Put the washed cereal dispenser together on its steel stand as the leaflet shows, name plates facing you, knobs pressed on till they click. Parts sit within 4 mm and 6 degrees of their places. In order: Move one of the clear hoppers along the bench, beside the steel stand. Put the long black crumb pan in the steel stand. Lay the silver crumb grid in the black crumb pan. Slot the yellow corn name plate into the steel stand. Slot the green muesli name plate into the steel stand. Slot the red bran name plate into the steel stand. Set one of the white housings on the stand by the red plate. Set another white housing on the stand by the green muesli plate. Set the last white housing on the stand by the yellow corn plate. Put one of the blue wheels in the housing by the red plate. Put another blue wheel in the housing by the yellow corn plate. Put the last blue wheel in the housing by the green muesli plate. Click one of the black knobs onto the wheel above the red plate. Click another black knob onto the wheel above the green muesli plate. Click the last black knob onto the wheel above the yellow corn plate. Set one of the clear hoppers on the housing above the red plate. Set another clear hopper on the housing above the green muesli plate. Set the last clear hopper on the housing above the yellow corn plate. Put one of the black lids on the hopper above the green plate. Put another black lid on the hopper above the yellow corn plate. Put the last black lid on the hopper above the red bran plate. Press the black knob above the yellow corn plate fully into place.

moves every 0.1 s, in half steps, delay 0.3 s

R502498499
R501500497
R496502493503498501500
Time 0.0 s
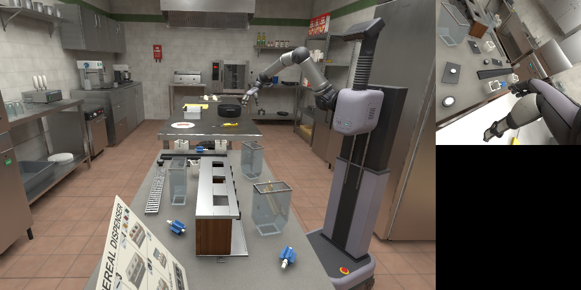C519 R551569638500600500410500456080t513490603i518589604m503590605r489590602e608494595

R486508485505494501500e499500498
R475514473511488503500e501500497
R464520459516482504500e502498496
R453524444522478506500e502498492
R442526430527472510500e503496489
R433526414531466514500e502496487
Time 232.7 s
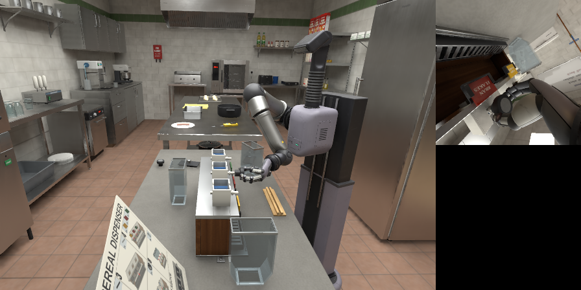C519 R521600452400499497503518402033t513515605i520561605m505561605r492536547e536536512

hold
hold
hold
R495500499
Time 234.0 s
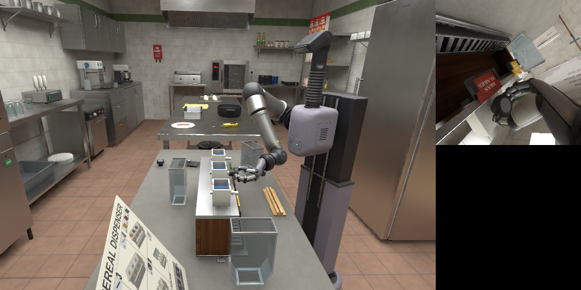C519 R516600451400499497503518402033t513515605i521561605m506561606r492536547e534535514

R513502502
R517500502
hold
R512498500t505536487
hold
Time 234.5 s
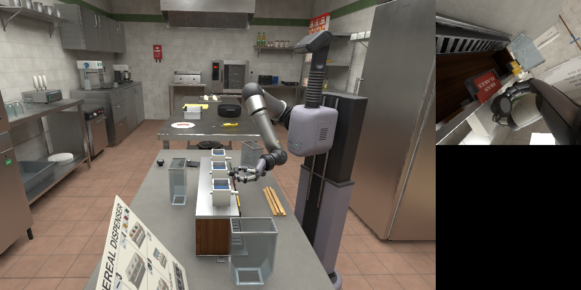C519 R516600451400499497503518402033t513515605i521561605m506561606r492536547e534535514

hold
hold
R497498499
R491498501
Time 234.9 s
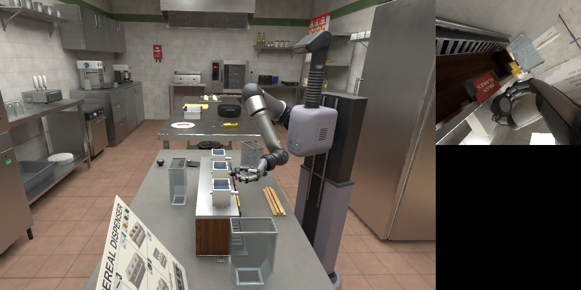C519 R517600451400499497503518402033t514515605i521561605m506561606r492536547e534536514

R488498500
R491500501
hold
hold
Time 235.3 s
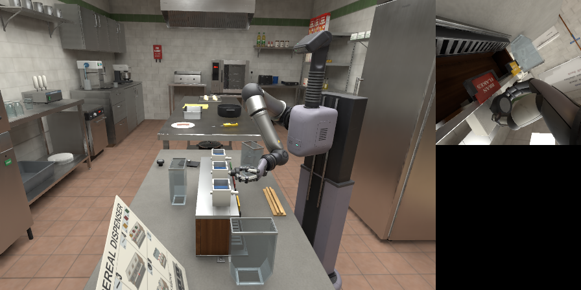C519 R517600451400499497503518402033t514515605i521561605m506561606r492536547e534535514

hold
Rt501519496i498490498m499491498
Rt500499500i500499500m500499500
Rt500499500i500501500m500501500
Rt500498500i500503500m501503500
Rt500498500i500504500m500504500
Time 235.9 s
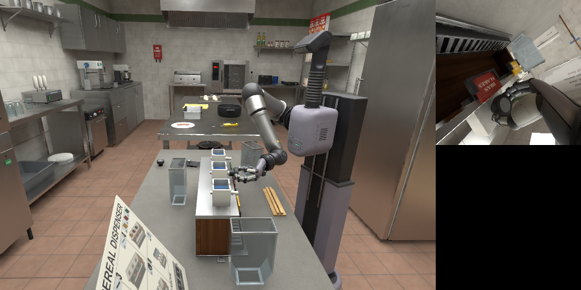C519 R516600451400499497503518402033t514514605i521561605m506561606r492536547e534535514

Rt500494500i500508500m500508500r500499502
Rt499492499i500510500m499510499r500499504
Rt499495500i499507500r500498505
Rt499498500i499503500m499503500r500499505
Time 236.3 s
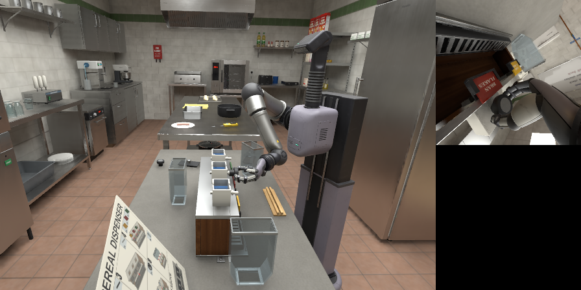C519 R516600451400499497503518402040t514511605i521564605m507564606r492536547e534535514

Rr500499504
Rr500500503
hold
Rt500501500
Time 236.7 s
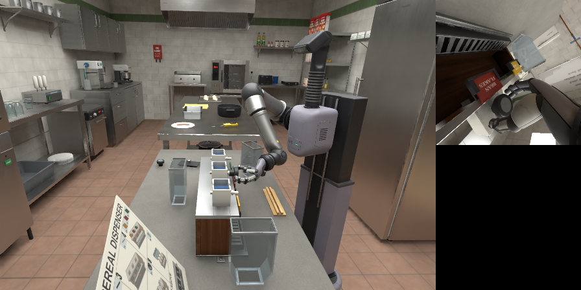C519 R516600451400499497503518402056t513505605i520573605m506573605r492534552e534535514

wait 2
R516500500
R532500500
R545500501
R547498500
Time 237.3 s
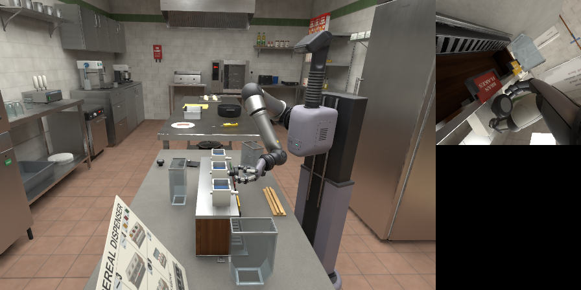C519 R516600451400499497503518402055t513505605i520573605m505573606r492534555e534535514

R533498501
hold
hold
hold
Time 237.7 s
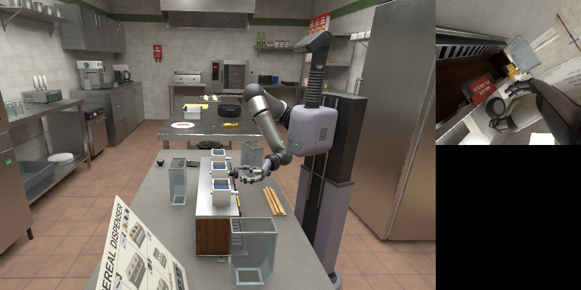C519 R521600452400499497503518402055t513505605i520573605m505573606r492534555e536536512

hold
B497500500
B489498500
B477496499
R506496503498500501500 B464494499
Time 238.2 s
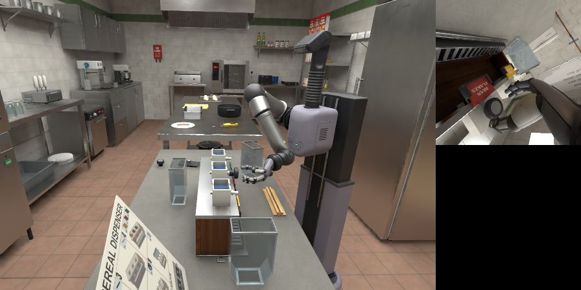C519 R523600452400499497503518402055t513505605i520573605m505573606r492534555e536536511

B452493499
B444492499
B438491499
B434490499
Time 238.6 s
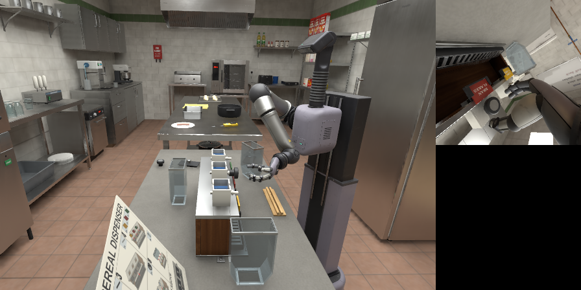C519 R532600457400499497503518402055t513505605i520573605m505573606r492534555e544536516

B432490499
B434490498
B438491498
B445491499
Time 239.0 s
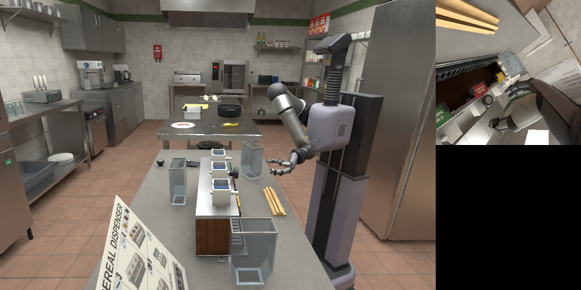C519 R555600471400499497502517402055t513505605i520573605m505573606r492534555e565536529

B454493499
B465495499
B476497500
hold
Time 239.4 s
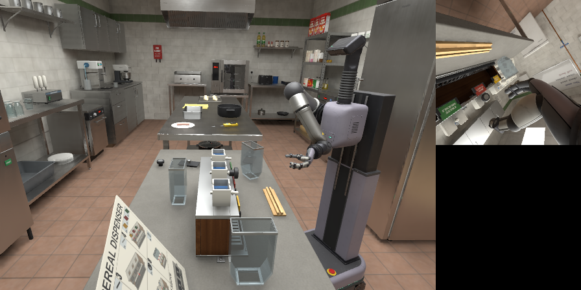C519 R576599485400499498502517401055t513505605i520573605m505573606r492534555e587536543

hold
hold
hold
hold
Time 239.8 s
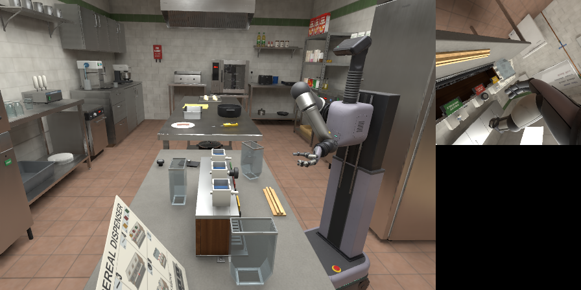C519 R584599489400498498502517401055t513505605i520573605m505573606r492534555e597536549

hold
hold
hold
R497492515500500493500t500499500i500501500m500502500
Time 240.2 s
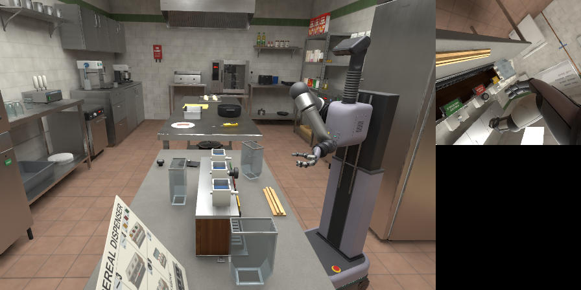C519 R583600489400499498502517402055t513505605i520573605m505573606r492534555e596536548

R492484530501498486500
R478470538504498475500i500501500
R461460537504498463500
R429444549506496448500
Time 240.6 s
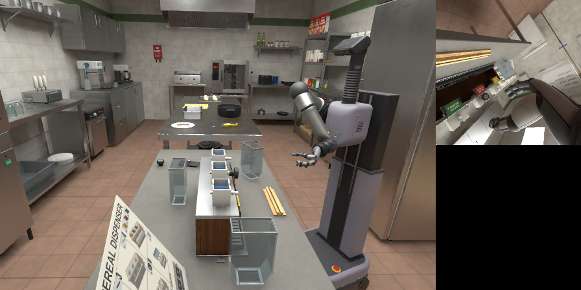C519 R582599490400500498502517402056t513505605i520574605m505574606r492534555e596536549

R401434565508494435500
R386434595508494430500e478458743
R386444618507494433500
R400456638507494440500
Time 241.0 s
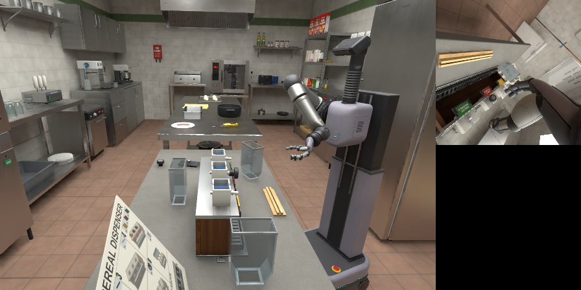C519 R575594496402521497507519402057t513505605i520574605m505575606r492534555e591528564

R416466649505494446500
R439472652502494452500e574486656
R457476651501496458500e562524652
R476482656502498460500e545574659
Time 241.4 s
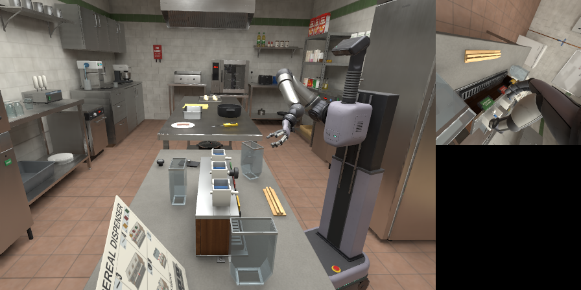C519 R557587515416554497517521404057t513505605i520574605m505575606r492534555e590522600

R495490661504498456500e531636667
R520498667508494451500e531676656
R543504667509492448500e537698629
R561512659511492447500e544684595
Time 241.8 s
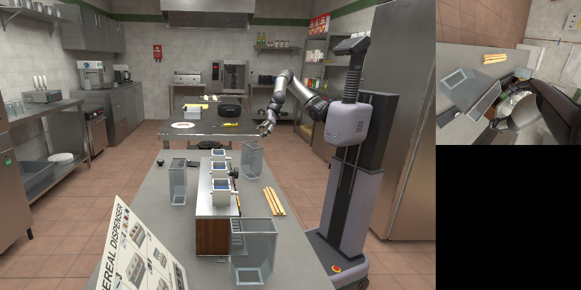C519 R550584540430572497522517404057t513505605i520574605m505575606r492534555e599524626

R572520650513494448500
R558530638516494449500
R533540627516494449500
R503558624516494444500
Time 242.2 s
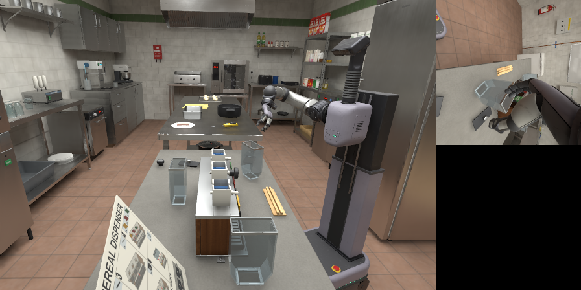C519 R557585565452588496530513405057t513505605i520574605m505575606r492534555e605553648

R481580630517496439500
R470600634520494435500
R467612633520494432500
R468618630520494432500
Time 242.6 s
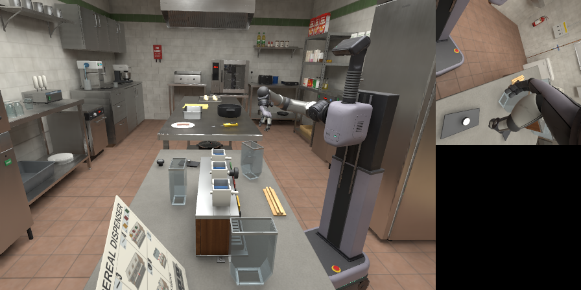C519 R563592586478598501536509407057t513505605i520574605m505575606r492534555e611569654

R469616625521494434500
R476600605520494447500
R482580576514496461500
R490566546510498478500
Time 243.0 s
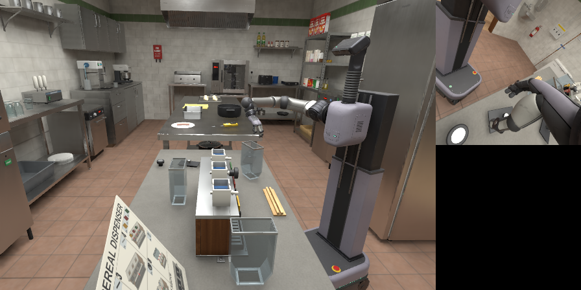C519 R559609606514599509542502409057t513505605i520574605m505575606r492534555e608566652

R496560521
R498550508
R501534502
R500518500
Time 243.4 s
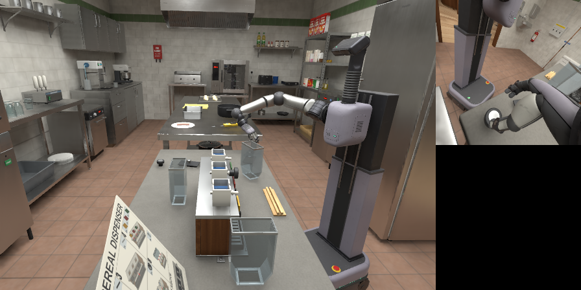C519 R556623619535593516544499410057t513505605i520574605m505575606r492534555e597559644

hold
hold
hold
hold
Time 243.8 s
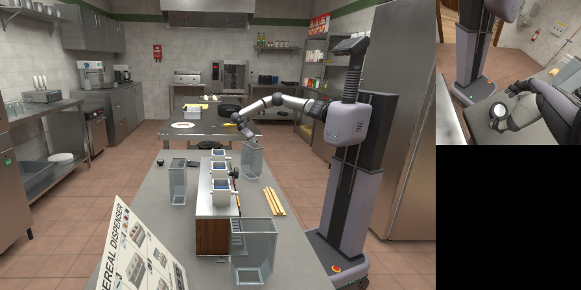C519 R556628619535592517544500410057t513505605i520574605m505575606r492534555e594559641

hold
hold
hold
R502498496
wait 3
R502512496500498500500
R503526494
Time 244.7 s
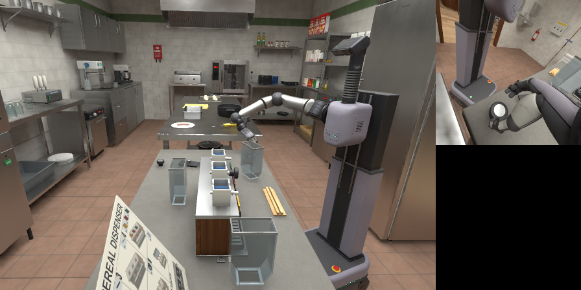C519 R556628619535592517544500410057t513505605i520574605m505575606r492534555e594559641

R503538494
R504538495
R503532498
R502522499
R502514499
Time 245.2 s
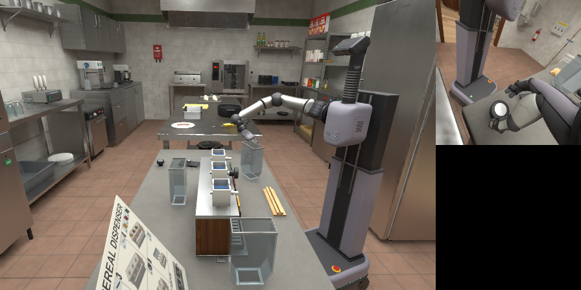C519 R556632619535592517544500410057t513505605i520574605m505575606r492534555e593560640

hold
hold
hold
hold
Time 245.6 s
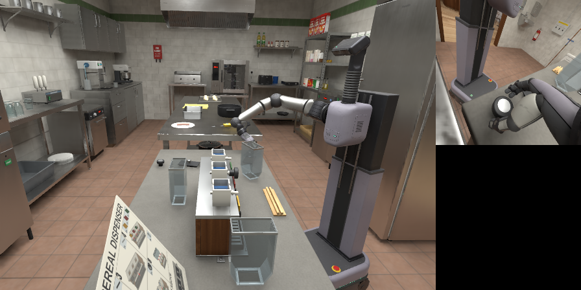C519 R556636618535592517545500410057t513505605i520574605m505575606r492534555e592561639

Rt500505500i500496500m500495500
hold
Ri500496500m500495500
Rt499504500i500496500m500495500
Rt499504500i500495500m500495500
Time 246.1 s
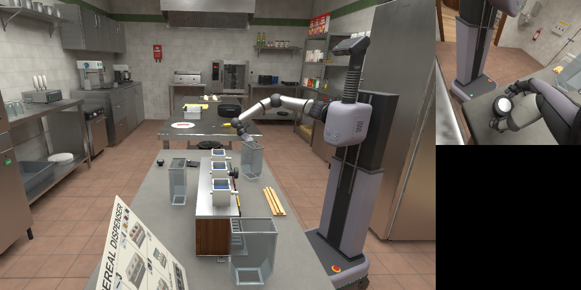C519 R557637618535592517545500410053t513507605i520572605m505572606r492534555e592561639

Rt500504500i500495500m500494500
Rt500504500i500495500m500494500
Rt500504500i500495500m500494500
Rt500499500i500495500m500499499
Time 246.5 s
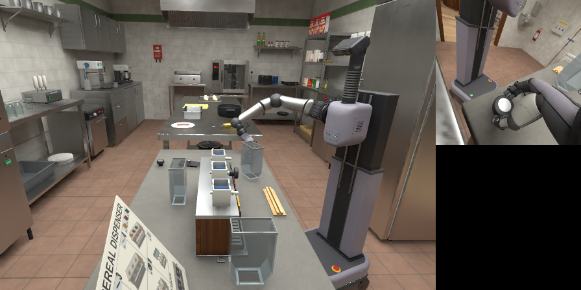C519 R557637618535592517545500410042t512512605i520567605m505566606r492534555e592561639

Ri500494500
Rt500506499i500497499m500495498
Rt502522496i499492498m500489497r500500498
Rt503533490i498487496m500485495
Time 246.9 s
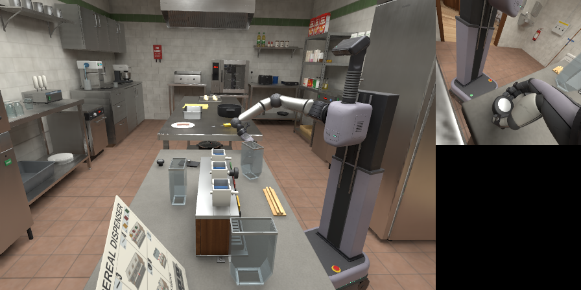C519 R557636618535592517545500410038t513512605i520561606m505563606r492534555e592561639

Rr500500497
Ri498485496m499484495
Rr500500498
Rr500500498
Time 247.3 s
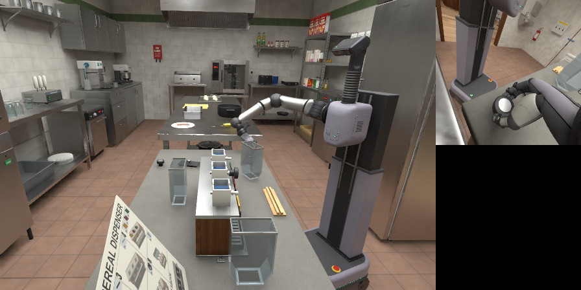C519 R557637618535592517545500410034t513514604i520560605m505561605r492534554e592561639

hold
Rr500500498
hold
R501494497t502530491m500483494r500500498
R500476496
R500450488500500504500
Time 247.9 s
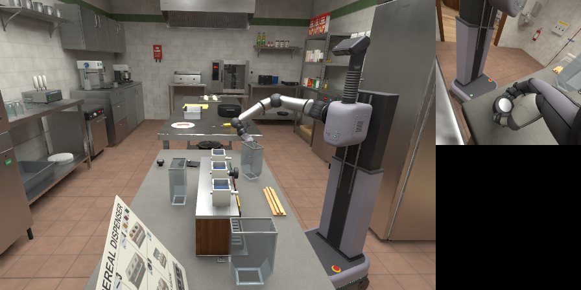C519 R557636618535592517545500410033t513515604i520560605m504562605r492534550e592561639

R496422470496502514500r500501499
R495402447494504525500
R492390428492506533500e551494544
R490386416489506537500e548502539
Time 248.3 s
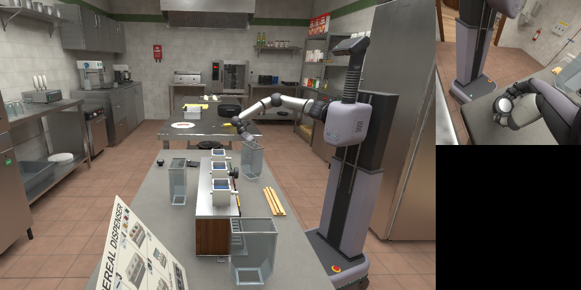C519 R556632618534592517545500410033t513515604i520560605m504561605r492534548e592560640

R487384408490506538500t501530490r500501499
R487386403488506539500
R488388400489508541500
R487390399489508541500
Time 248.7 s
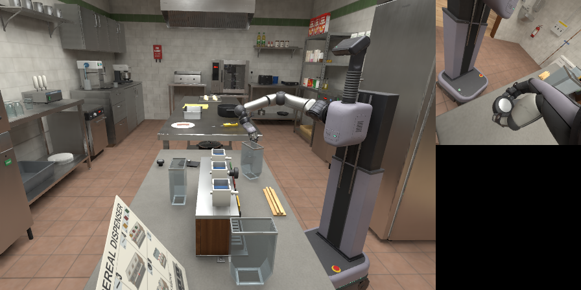C519 R554618608521597513542503409033t513515604i520560605m504561605r492535548e600558646

R485398393491508540500t502533488i499484495m500482493
R483408385491506540500t502535488i498483495m500481493
R481424374491506540500
R480440368491506540500
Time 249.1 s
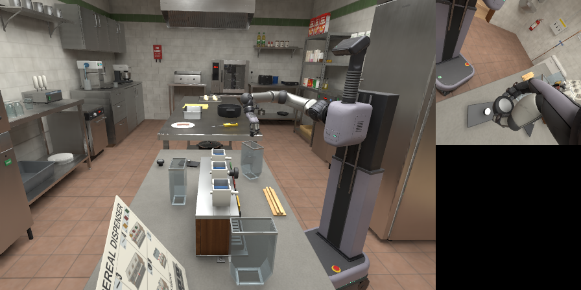C519 R551599591496600507537508407033t513515604i520560605m504561605r492536547e603557648

R479458362489506541500
R478474357490506543500
R478486353490506543500e465440433
R477494351492506542500e462440420
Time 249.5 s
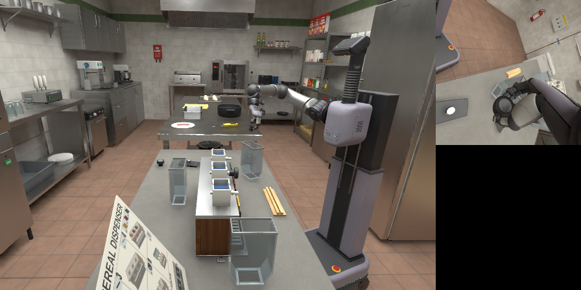C519 R548588574478597504532511406033t512515604i519559605m504561605r492536547e601548644

R477500351492506542500
R475502352492506542500
R477504351493506544500
R477504351495506542500
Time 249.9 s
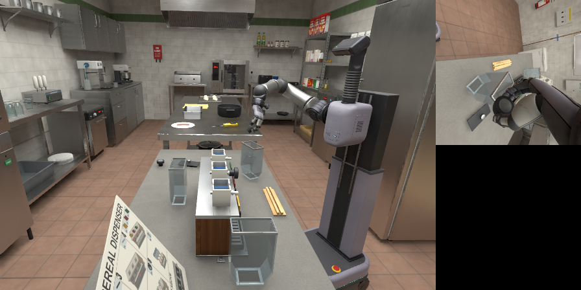C519 R543584552457590501526514404033t512515604i519559605m504561605r492536547e595538634

R477506351495504542500e500424335
R475506352495504542500e507442326
R475510352495504542500e497476337
R477516351495504542500e481516353
